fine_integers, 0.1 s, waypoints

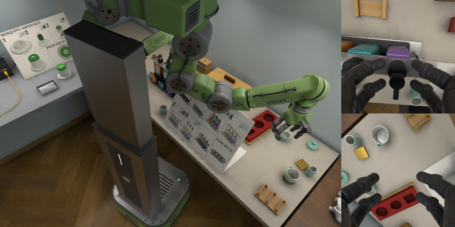R 228 -579 236, 0 0 -100, -65 76 0, 56, tips 18 -36 146, 18 36 147, -18 36 147, -18 -36 146. L 400 64 168, 0 0 -100, -19 -98 0, 38, tips 18 27 147, 18 -27 146, -18 -27 147, -18 28 146. Base. Camera -528 -538 1039, 54 38 -75, 57 -82 -1
22806,-57926,23590,-10882,29441,51,5605,1829,-3599,14626,1842,3606,14656,-1842,3597,14652,-1842,-3575,14639,39962,6387,16809,-31268,2967,-1,3849,1821,2737,14670,1842,-2712,14639,-1842,-2737,14659,-1842,2770,14633,0,0,0

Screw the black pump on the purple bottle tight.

22786,-57946,23593,-10882,29440,44,5596,1829,-3649,14622,1842,3637,14659,-1842,3627,14656,-1842,-3658,14642,39850,6430,18365,-31264,2970,43,3934,1823,2795,14677,1842,-2757,14644,-1842,-2722,14652,-1842,2827,14624,-26,4,0
